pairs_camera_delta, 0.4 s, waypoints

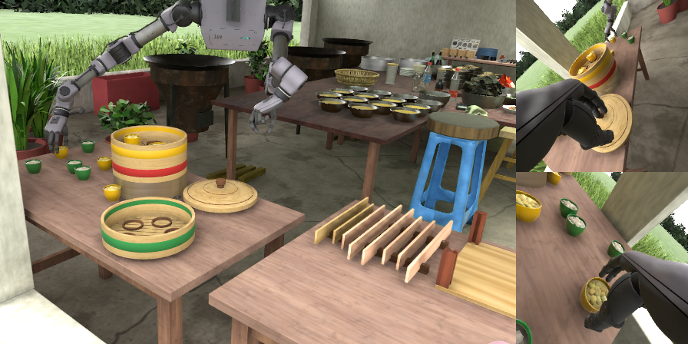R -872 -108 2063, -5 93 35, -13 34 -93, 74, tips 15 2 124, 24 90 125, 5 91 125, -11 40 66, -27 37 59. L 19 -159 1747, -5 93 36, 100 3 5, 32, tips 15 -23 125, 23 -70 125, 5 -70 125, -11 -40 66, -27 -38 59. Base. Camera 711, 5 -94 -35

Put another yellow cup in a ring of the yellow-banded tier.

R: position x=+0 y=+11 z=+3 rotation rx=+0.1 ry=-0.1 rz=+0.2 grip=-34 thumb thumb_x=+0 thumb_y=+13 thumb_z=+0 index index_x=-1 index_y=-12 index_z=+0 middle middle_x=+0 middle_y=-13 middle_z=+0 ring ring_x=+0 ring_y=+0 ring_z=-1 little little_x=+0 little_y=+0 little_z=+0 | L: position x=+0 y=+0 z=+0 grip=+1 thumb thumb_x=+0 thumb_y=+0 thumb_z=+0 index index_x=+0 index_y=-1 index_z=+0 middle middle_x=+0 middle_y=+0 middle_z=+0 ring ring_x=+0 ring_y=+0 ring_z=+0 little little_x=+0 little_y=+0 little_z=+0 | base forward=+0 left=+0 turn_left=+0.0
